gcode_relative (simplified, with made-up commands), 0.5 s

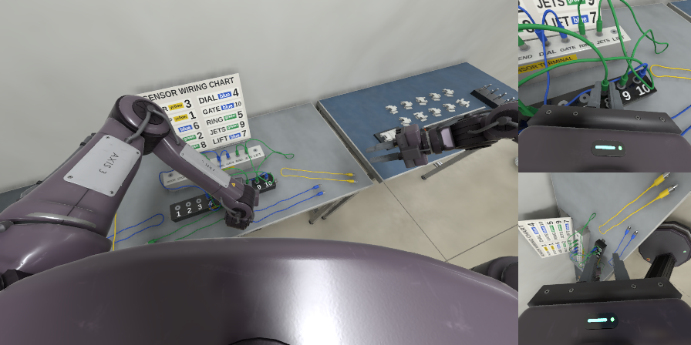R 446 -367 250, 22 65 -73, -54 -54 -64, 28. L 432 47 70, 82 -7 -57, -9 -100 0, 12. Base. Head 0 60. Camera 121 -3 707, 49 0 -87, 0 -100 0

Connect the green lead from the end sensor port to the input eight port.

T1 G91 G1 X-0.4 Y0.2 Z0.3
T2 G91 G1 X-3.5 Y0.3 Z-14.8 A-0.1 B-0.1 C0.1 S0.4
